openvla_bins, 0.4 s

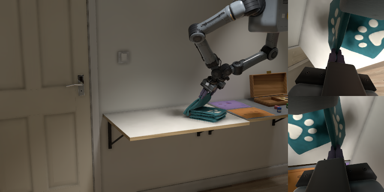R 479 -19 2694, -41 77 49, -69 -61 39, 5. L 395 4 2586, -41 77 48, 69 61 -39, 7. Base. Camera 726, -1 -98 -21

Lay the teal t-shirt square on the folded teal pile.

131 132 127 128 128 129 8 131 132 127 130 127 130 12 128 128 128
